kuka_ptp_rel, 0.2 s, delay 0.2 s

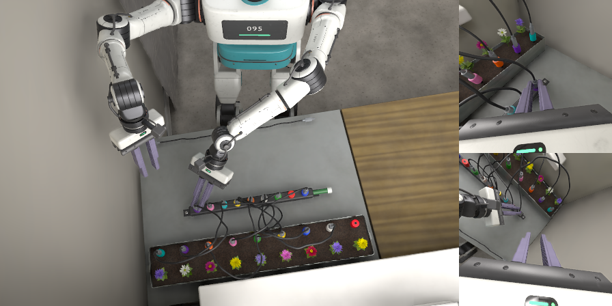R joints 126 31 -102 58 102 -93 -20, 623 -271 1104, 37 -1 -93, 67 -69 27, 27. L joints 103 -12 -119 54 87 -37 50, 671 -168 867, 61 -35 -71, -49 -87 0, 14. Torso joints 242. Base. Camera 919 28 2081, -33 -8 -94, -5 100 -6

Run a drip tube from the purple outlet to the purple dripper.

R: PTP_REL {A1 0.46, A2 -0.85, A3 -0.53, A4 -0.16, A5 -0.48, A6 -2.80, A7 -3.01}
L: PTP_REL {A1 0.05, A2 0.09, A3 -0.02, A4 0.14, A5 -0.03, A6 0.05, A7 0.08}
L: GRIP(27.1)
